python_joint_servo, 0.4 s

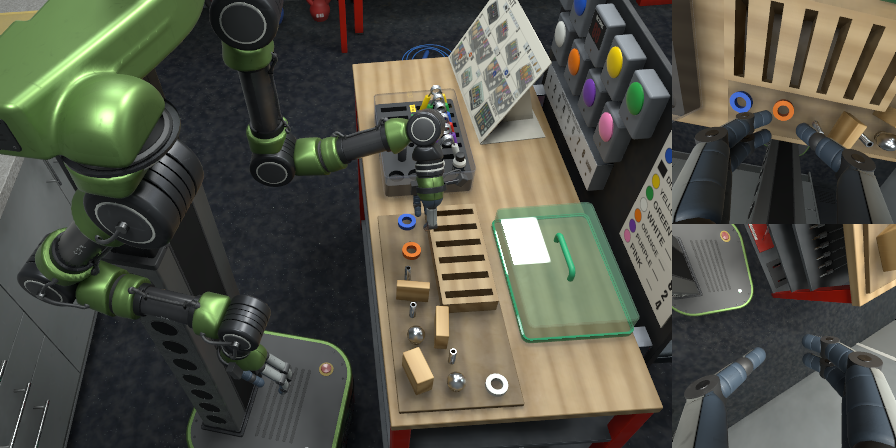R joints 3 -50 138 0 -108 0, 170 -225 957, 35 -2 -94, 94 -4 35, 40, tips 0 -29 145, 12 28 146, -12 28 146. L joints 9 -7 118 37 -101 113, 421 214 998, -3 4 -100, 35 -94 -5, 26, tips 0 22 145, 12 -21 147, -12 -21 147. Torso joints 768. Base. Camera 468 -673 2077, -18 60 -78, 98 21 -6
right.servo_j([0.048, -0.871, 2.409, -0.001, -1.880, -0.001])
right.gripper.move(0.040)
right.move_thumb(0.000, -0.029, 0.145)
right.move_index(0.012, 0.028, 0.146)
right.move_middle(-0.012, 0.028, 0.146)
left.servo_j([0.155, -0.116, 2.062, 0.649, -1.759, 1.966])
left.gripper.move(0.026)
left.move_thumb(0.000, 0.022, 0.145)
left.move_index(0.012, -0.021, 0.147)
left.move_middle(-0.012, -0.021, 0.147)
torso.move(0.768)
base.move(0.000, 0.000, 0.000)

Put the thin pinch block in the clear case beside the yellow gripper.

left.servo_j([-0.178, -0.107, 1.985, 0.642, -1.638, 1.995])
left.move_thumb(0.000, 0.022, 0.146)
